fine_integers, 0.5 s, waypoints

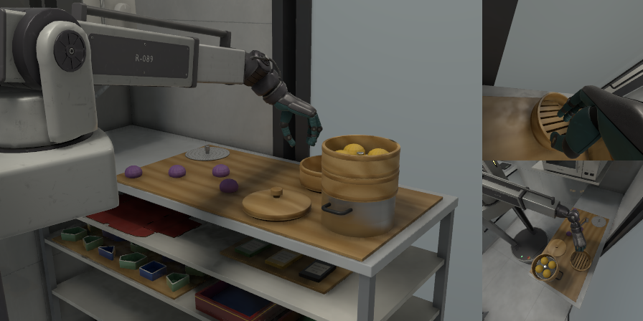R 763 189 124, 6 -4 -100, 86 -51 7, 28, tips 15 24 122, 21 67 123, 4 68 122, -12 69 120, -27 71 108. Base. Camera -195 -826 523, 57 76 -31, 79 -61 -2
76336,18865,12427,26747,15248,569,2850,1534,2382,12156,2086,6712,12256,414,6752,12248,-1241,6897,11979,-2720,7082,10776,0,0,0

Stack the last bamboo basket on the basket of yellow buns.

76335,18974,10042,26727,15306,592,2668,1535,2601,12184,2088,6791,12382,410,6857,12316,-1244,6890,11981,-2706,7077,10776,3,6,0
